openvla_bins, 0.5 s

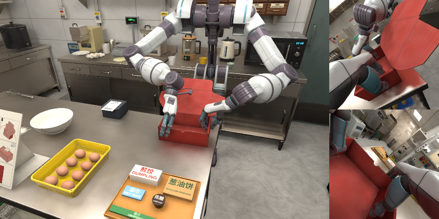R 11 95 1076, -22 90 38, -13 36 -93, 105, tips 34 -4 154, 30 122 155, 6 122 155. L 235 85 1078, -7 85 51, 95 21 -22, 3, tips 22 -48 152, 30 -71 156, 5 -71 155. Base. Camera 1464, -2 -87 -49

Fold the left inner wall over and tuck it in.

142 132 126 128 128 128 235 119 126 126 128 128 128 128 128 128 128 128 128 128 128 128 0 128 129 128 128 129 128 128 129 127 128 128 128
